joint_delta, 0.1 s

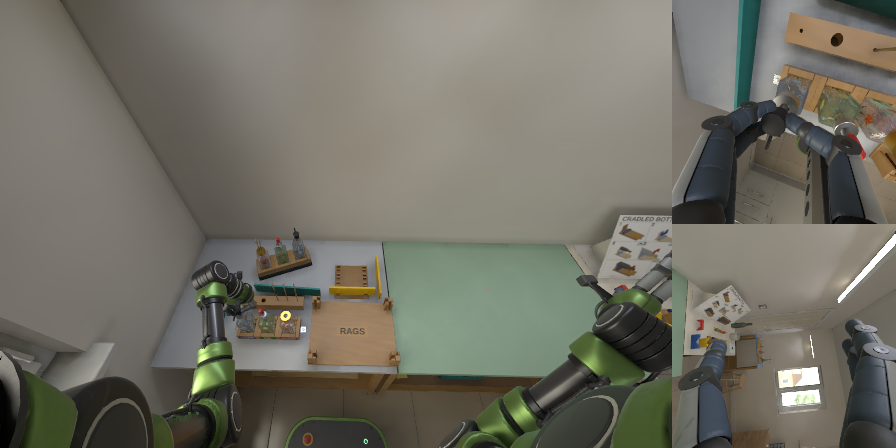R joints 52 0 141 0 -88 0, 391 -626 589, 61 -79 4, -3 3 100, 126, tips 0 -75 146, 12 74 147, -12 74 147. L joints 21 5 89 27 -99 81, 474 348 173, -3 23 -97, 15 -96 -23, 8, tips 0 8 141, 12 -17 146, -12 -18 146. Torso joints 807. Base. Camera 108 -1 1051, 66 2 -75, 3 -100 0

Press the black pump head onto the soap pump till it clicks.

R498501501498498501500i500500500m500500500 L500501493500502498492t500492497i500509498m500509498 B500500500
